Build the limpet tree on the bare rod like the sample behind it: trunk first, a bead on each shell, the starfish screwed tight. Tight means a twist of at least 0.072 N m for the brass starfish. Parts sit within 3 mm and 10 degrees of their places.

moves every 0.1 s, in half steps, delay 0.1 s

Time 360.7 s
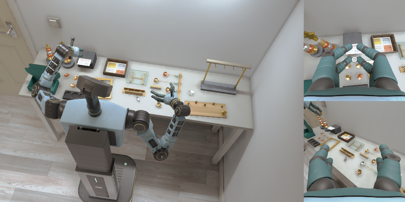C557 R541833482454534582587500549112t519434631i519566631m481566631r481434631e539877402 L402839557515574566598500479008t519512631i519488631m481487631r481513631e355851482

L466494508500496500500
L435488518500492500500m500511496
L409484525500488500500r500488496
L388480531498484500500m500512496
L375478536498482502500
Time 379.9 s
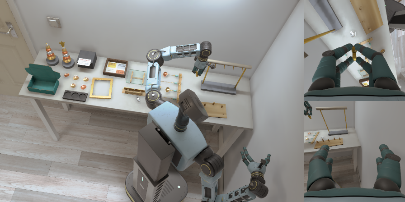C557 R665833382526534590596500472112t519434631i519566631m481566631r481434631e607877327 L596834526500600500440500420002t519507631i519489631m481492631r481511630e523807522

L419450559500518502500e447482492
L438462545500514502500e463484493
L462476525e475486493
Le489492496
L491494504502502500500
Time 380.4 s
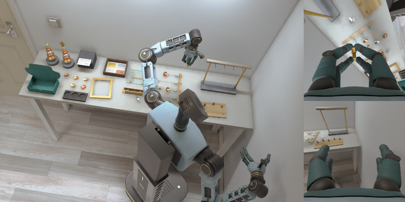C557 R665833382526534590596500472112t519434631i519566631m481566631r481434631e607877327 L583827536500600499431499427002t519507631i519489631m481492631r481511630e516805521

L496498501
hold
hold
B500501501
B496506507
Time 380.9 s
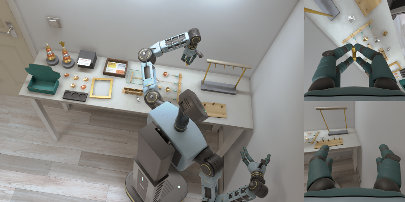C557 R665833382526534590596500472112t519434631i519566631m481566631r481434631e607877327 L582826537500600500431500428002t519507631i519489631m481492631r481511630e515804521

B490517519
B483529534
B476539546
B471546555
B468551561
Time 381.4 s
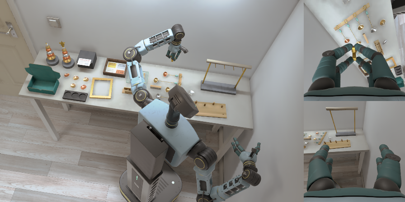C557 R648833404514534593599500485112t519434631i519566631m481566631r481434631e598877342 L545826547500600500441500419002t519507631i519489631m481492631r481511630e481804522

B466553564
B467552562
B470548557
B474541549
B480532539
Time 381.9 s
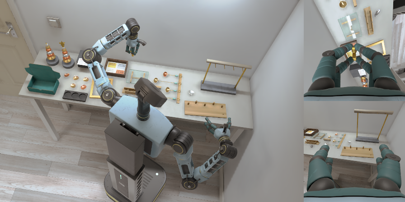C557 R613833435494534594600500507112t519434631i519566631m481566631r481434631e579877363 L483826551500600500460500408002t519507631i519489631m481492631r481511630e426804513

B487521526
B495510512
Lt499488494i501521489 B500507507
B504514513
B506527526
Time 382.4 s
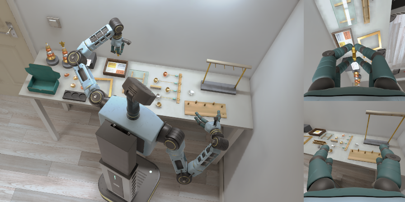C557 R606833441488534593599500512112t519434631i519566631m481566631r481434631e575877368 L469826550499600500465500406002t519507631i519489631m481492631r481511630e414804510

B508540537
B509550546
B510556552
B511559555
B511560556
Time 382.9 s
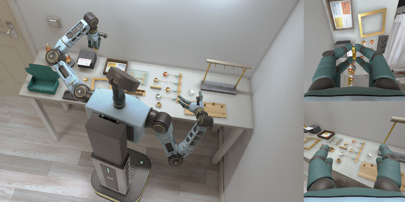C557 R579833475474534590596500528112t519434631i519566631m481566631r481434631e563877393 L426827561500600500481500402002t518507631i519489631m481492631r481511630e383804511

B510559555
B509555552
B509549546
B508540538
B506529527
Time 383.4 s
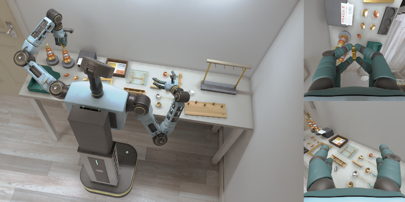C557 R540833507457534584589500546112t519434631i519566631m481566631r481434631e540877425 L374827563500600500499500400002t518507631i519489631m481492631r481511630e341804506

B503516516
hold
hold
hold
Lt500488495r500481490
